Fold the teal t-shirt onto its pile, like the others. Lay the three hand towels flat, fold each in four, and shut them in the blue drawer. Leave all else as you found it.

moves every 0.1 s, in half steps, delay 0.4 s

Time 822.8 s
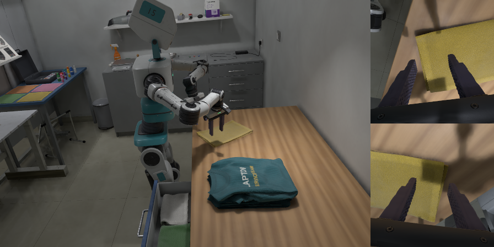C526 R526700619497596526413510452058e491629536 L506699655521596483586490550058e517634737

R491532508494500498500e511506509 L497532498506500505497
R491538508494500498500 L497538498508498503500
R494536508495500496500 L498538499506498502500
R494534505495500496500 L497534500506500502500
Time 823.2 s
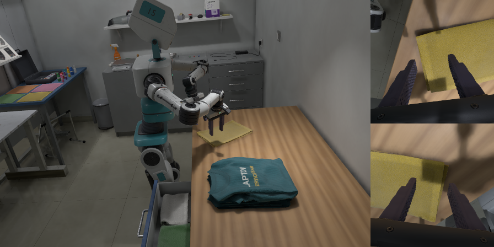C526 R526700619498597526413510453058e491629536 L506700655521596483586490549058e517635737

R494532505494500495497 L497530500508500503500
R496528505494502495500 L497530500508498503497
R497526500495502496500 L497528500506498502500
R500526500497500498500 L500526500503500502500
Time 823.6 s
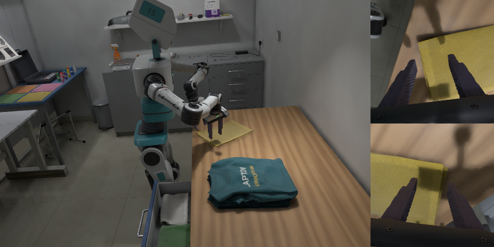C526 R524707620499598522413510452055e493631538 L505707654518598488586490549058e517638733

R500524500 L500524500
R500522500 L500522500
R500520500 L500520500e498506499
R500518500 L500518500e500502497
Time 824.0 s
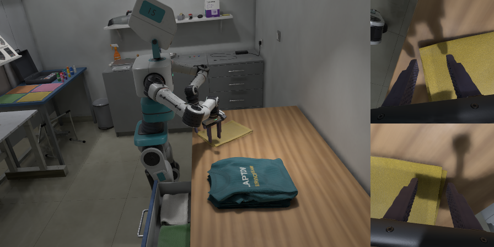C526 R523714621503598518413511452052e495635540 L505714654516598493586489550052e516641730

R500516500 L500514500
R500510500 L500508500
hold
hold
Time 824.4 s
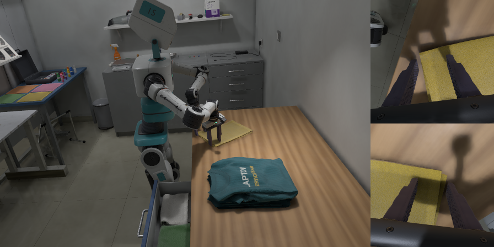C526 R523719621503598517413511452052e495637541 L505720654515599494586490549052e516643730

R500502500500500500491 L500502500500500497494
R503504500501500498490 L502504501500500497488
R504502501501500498490 L503502502500500497500
R506502502501500498490 L506504505501500498482
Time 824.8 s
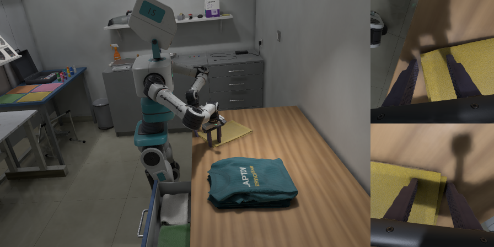C526 R523721621503598517413511452052e495638541 L505721654516599494586489549052e515644730

R508502503501500498490 L506504505501500498500
R505502504501500498495 L506502505501500498493
R505502504 L508502506502500497500
R506504502501500498494 L506502505502500497495
